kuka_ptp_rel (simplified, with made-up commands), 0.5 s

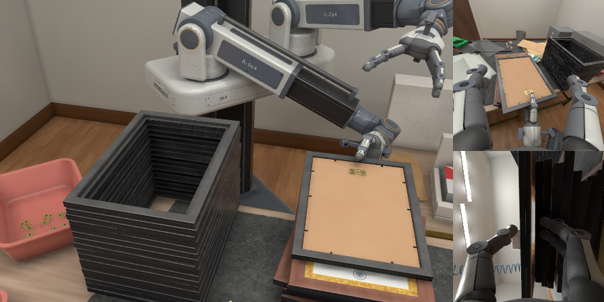R joints -37 68 165 85 102 112, 595 -61 133, 45 -88 16, 8 -14 -99, 36, tips 0 -27 145, 12 26 146, -12 26 146. L joints 8 103 52 67 -80 23, 599 20 339, 37 -87 -33, -90 -42 9, 126, tips 0 75 145, 12 -74 147, -12 -74 147. Torso joints 567. Camera 1159 -736 730, -72 42 -56, 50 86 -1

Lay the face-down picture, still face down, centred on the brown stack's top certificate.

R: PTP_REL {A1 -3.11, A2 -0.34, A3 -4.6, A4 1.21, A5 2.89, A6 0.12}
R: GRIP(35.8)
